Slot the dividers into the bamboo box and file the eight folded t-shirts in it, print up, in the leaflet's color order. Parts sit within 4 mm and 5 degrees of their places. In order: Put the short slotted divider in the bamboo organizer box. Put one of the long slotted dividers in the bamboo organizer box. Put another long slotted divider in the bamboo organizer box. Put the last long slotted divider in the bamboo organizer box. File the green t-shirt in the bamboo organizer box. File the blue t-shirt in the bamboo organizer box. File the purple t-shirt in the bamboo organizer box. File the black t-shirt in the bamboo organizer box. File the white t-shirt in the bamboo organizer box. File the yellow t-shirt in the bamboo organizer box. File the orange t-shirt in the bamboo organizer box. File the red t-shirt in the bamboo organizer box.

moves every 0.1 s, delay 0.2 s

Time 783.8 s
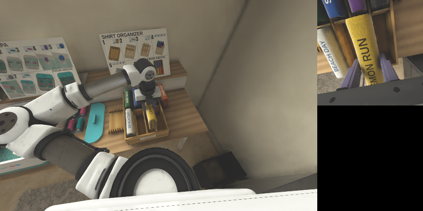C552 R486614333500600501597500525039e416563276

R484500496
hold
hold
hold
R500513500
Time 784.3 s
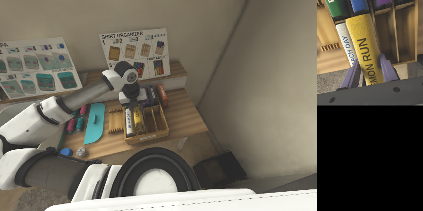C552 R473615330500600501597500525039e412565263

R499526500
R499536500
R500538500
R501535500
R501529500
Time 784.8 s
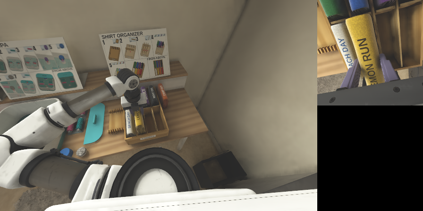C552 R472624330500600500597500525039e412570263

R500521500
R500514500
R500507500
hold
hold
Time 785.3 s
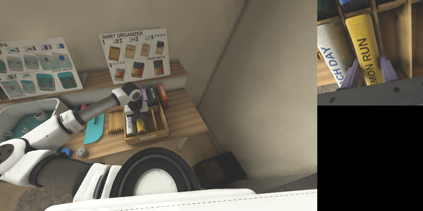C552 R472638330500600500597500525039e411577264

R500501499500500500511
hold
hold
hold
hold
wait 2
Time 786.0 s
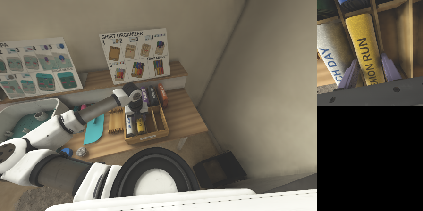C552 R472638330500600500597500525050e411577264

hold
R500487500
R500475502
R504466507e502485508
R511465515e504486519
R519473526
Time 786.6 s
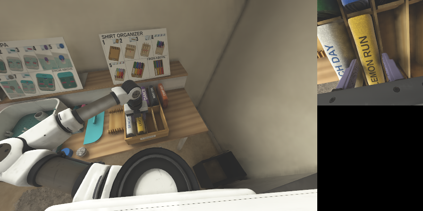C552 R472633330500600500597500525050e412574263

R526484536
R530491541
R531491542
R530491541
R530491541
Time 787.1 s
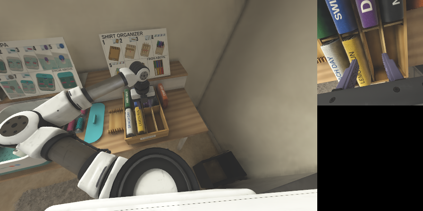C552 R484621346500600500597500525050e420567288

R530491541
R530491541
R529491541
R528491539
R523493533
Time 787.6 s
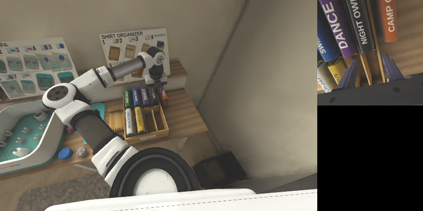C552 R500616368500600500597500525050e436564309

R517495524
R508497513
R503499504
hold
hold
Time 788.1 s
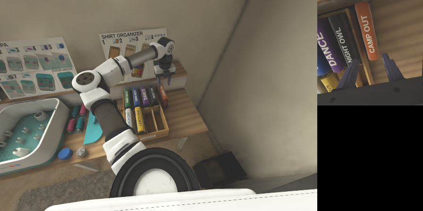C552 R509613380500600500597500525050e445563317

R498511508
R497523515
R497534520
R497538520500501501500
R499539513
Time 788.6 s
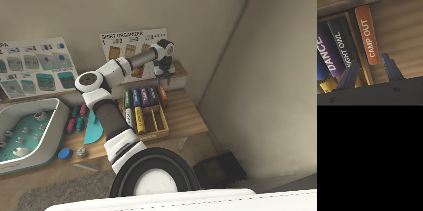C552 R508617383500600500597500525050e446565319

R499537505
R500531501
R500524500
R500514500
hold
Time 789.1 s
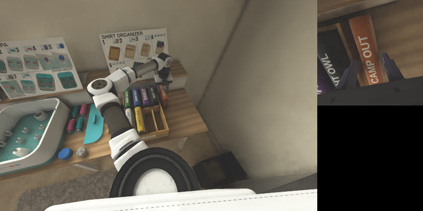C552 R507637389499600500597501524050e449575322

hold
hold
hold
R500500500500500500476
hold
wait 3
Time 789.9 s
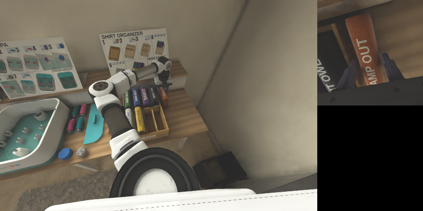C552 R507640389499600500597501524044e448576322

hold
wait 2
R500486500
R500471500
R500456500
R500450500
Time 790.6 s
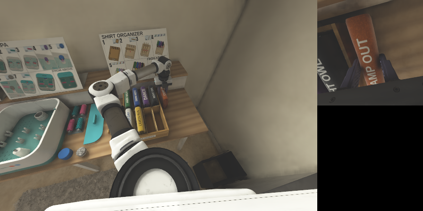C552 R507638389499600500597501524039e448575321

R500448501
R500449499
R496454490
R492462479
R486479464
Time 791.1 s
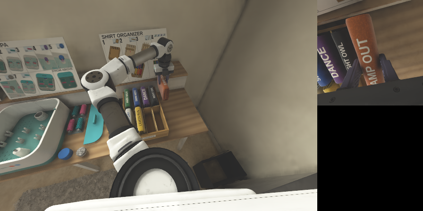C552 R507613389499600500597500524039e449563321

R482494453500499499500
R479502447e462505465
R479502446
R480502446
R480502446
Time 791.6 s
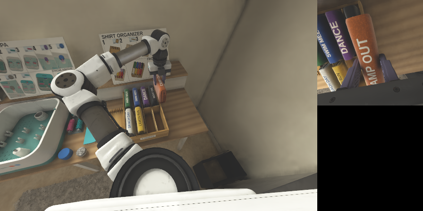C552 R500604370500600501597500525039e436558308

R480503446
R481503448
R484502456
R488501467
R493501482
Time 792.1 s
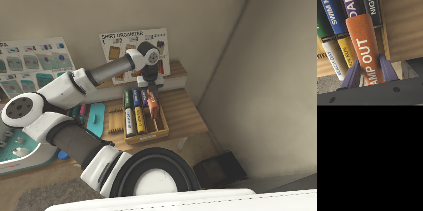C552 R489605340500600501597500525039e419560283

hold
hold
hold
R500513500
R499527500
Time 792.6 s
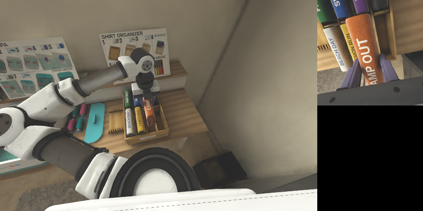C552 R487605333500600500597500525039e417561278

R500537500
R500539500
R500541500
R500540500
R501535499
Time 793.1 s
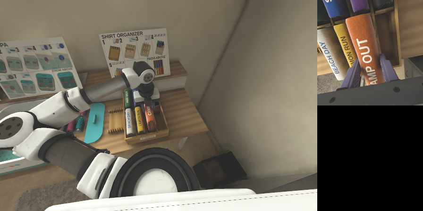C552 R487619333500600500597500525039e416568278

R500529499
R500521500
R500515500
R500508500
hold
